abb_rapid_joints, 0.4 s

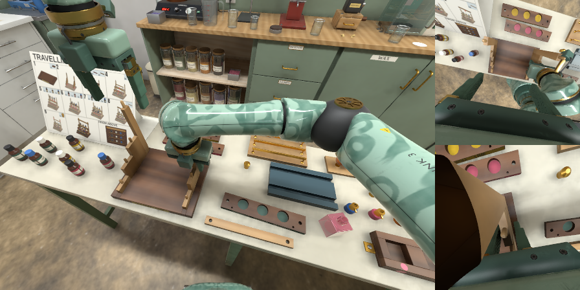R joints 90 0 -94 87 106 -106 135, 460 68 79, 13 -3 -99, -24 -97 0, 28. L joints 121 43 -90 102 152 -126 90, 478 204 309, 0 0 -100, -26 -97 0, 99. Torso joints 270. Base. Head 0 50. Camera 172 0 520, 64 0 -77, 0 -100 0
T_ROB_R: MoveAbsJ [90.2,-0.3,-93.6,86.7,105.7,-105.9,135.4], vmax, fine, tool0;
T_ROB_R: g_MoveTo 27.6;
T_ROB_L: MoveAbsJ [120.9,43.5,-89.5,102.3,152.4,-125.9,90.3], vmax, fine, tool0;
T_ROB_L: g_MoveTo 99.0;
Set_torso [269.9];
Set_base [0.0,0.0,0.0];
Set_head [0.0,49.9];

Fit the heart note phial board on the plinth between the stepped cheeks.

T_ROB_R: MoveAbsJ [93.7,-0.1,-92.9,88.6,110.0,-107.6,137.4], vmax, fine, tool0;
Set_base [0.0,0.1,0.0];
